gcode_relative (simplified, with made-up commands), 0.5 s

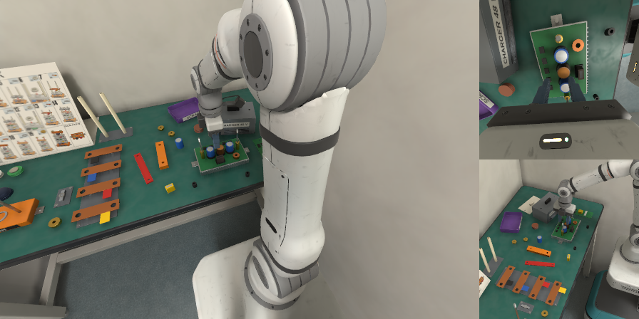R 478 41 83, 1 0 -100, -100 6 -1, 37. Camera -5 124 555, 60 -22 -77, -34 -94 0

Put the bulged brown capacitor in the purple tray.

G91 G1 X-10.2 Y-9.1 Z-0.8 A-0.1 B-0.1 C2.5 S36.7
